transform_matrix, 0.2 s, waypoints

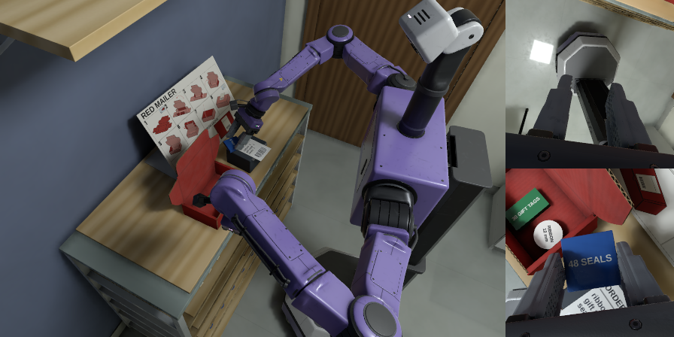R 557 -87 1020, 41 39 -82, 75 -66 6, 54. L 396 301 1153, -1 -26 -97, -7 -96 26, 36. Base. Camera 251 737 1927, 18 -61 -77, -95 -30 2
right matrix: 0.520 0.752 0.405 0.557 0.643 -0.657 0.394 -0.087 0.562 0.056 -0.825 1.020; gripper: 0.054
left matrix: 0.998 -0.066 -0.014 0.396 -0.067 -0.964 -0.256 0.301 0.003 0.256 -0.967 1.153; gripper: 0.036
base: 0.000 0.000 0.000

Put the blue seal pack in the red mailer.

right matrix: 0.382 0.863 0.329 0.561 0.730 -0.501 0.466 -0.011 0.567 0.062 -0.821 1.006; gripper: 0.051
left matrix: 0.998 -0.066 -0.014 0.396 -0.067 -0.964 -0.257 0.301 0.003 0.257 -0.966 1.153
